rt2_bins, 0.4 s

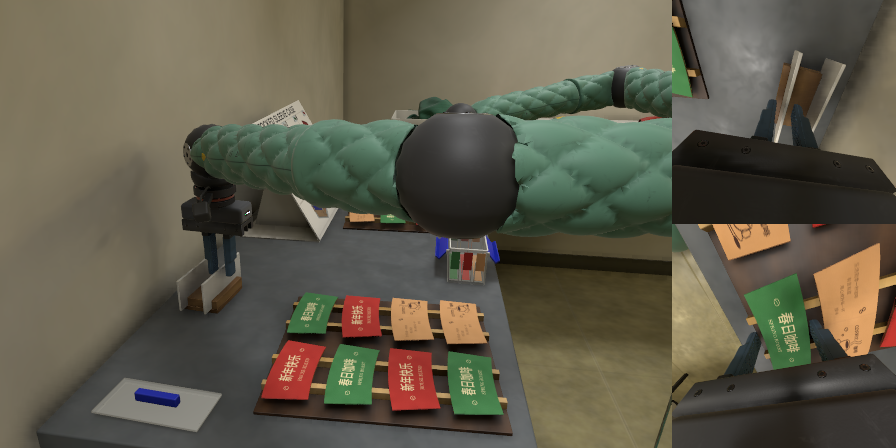R 595 -564 785, 0 0 -100, 100 2 0, 69. L 992 82 825, 0 0 -100, 100 -5 0, 22. Base. Camera 609 868 1221, 20 -91 -35, -98 -22 0

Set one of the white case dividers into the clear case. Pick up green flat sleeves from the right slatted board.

0 128 128 128 128 128 128 138 128 128 128 128 128 128 253 128 128 128
